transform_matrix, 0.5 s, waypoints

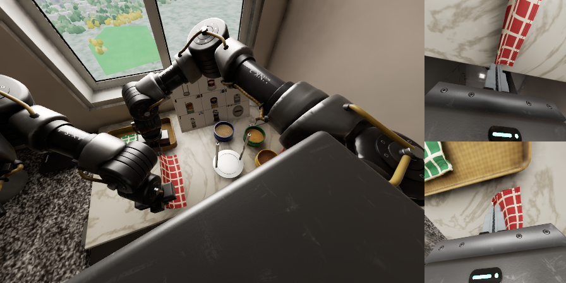R 485 23 90, 2 13 -99, -21 -97 -13, 2. L 278 69 89, 0 0 -100, -21 -98 0, 2. Base. Camera 110 -35 644, 47 -27 -84, -50 -87 0
right matrix: 0.978 -0.206 0.022 0.485 -0.207 -0.970 0.126 0.023 -0.004 -0.128 -0.992 0.090; gripper: 0.002
left matrix: 0.978 -0.207 0.000 0.278 -0.207 -0.978 0.000 0.069 0.000 0.000 -1.000 0.089; gripper: 0.002
base: 0.000 0.000 0.000

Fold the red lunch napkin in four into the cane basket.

right matrix: 0.979 -0.199 0.050 0.499 -0.206 -0.948 0.242 0.087 0.000 -0.247 -0.969 0.035; gripper: 0.000
left matrix: 0.979 -0.206 0.002 0.292 -0.206 -0.978 0.004 0.136 0.001 -0.004 -1.000 0.034; gripper: 0.000
